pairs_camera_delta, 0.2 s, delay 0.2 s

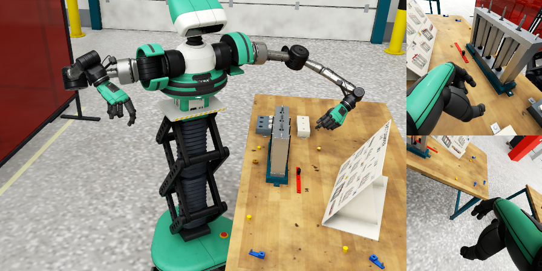R -285 -59 1466, -2 87 49, 88 25 -40, 68, tips 15 5 124, 24 88 125, 6 88 125, -9 40 66, -21 39 59. L 530 -52 1943, -68 50 54, 32 -46 83, 25, tips 15 -19 124, 15 -75 125, 6 -44 74, -10 -40 66, -22 -39 59. Base. Camera 1012, 0 -87 -49

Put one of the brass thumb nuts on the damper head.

R: position x=+0 y=+2 z=-1 rotation rx=+0.1 ry=+0.0 rz=+0.0 grip=-1 thumb thumb_x=+0 thumb_y=+0 thumb_z=+0 middle middle_x=+0 middle_y=+0 middle_z=+0 ring ring_x=+0 ring_y=+0 ring_z=+0 little little_x=+1 little_y=+0 little_z=+0 | L: position x=+0 y=+0 z=-1 rotation rx=+0.1 ry=+0.0 rz=-0.1 grip=+1 thumb thumb_x=+0 thumb_y=+0 thumb_z=+0 index index_x=+0 index_y=+0 index_z=+0 middle middle_x=+0 middle_y=+0 middle_z=+0 ring ring_x=+0 ring_y=+0 ring_z=+0 little little_x=+1 little_y=+0 little_z=+0 | base forward=-13 left=+19 turn_left=-4.6
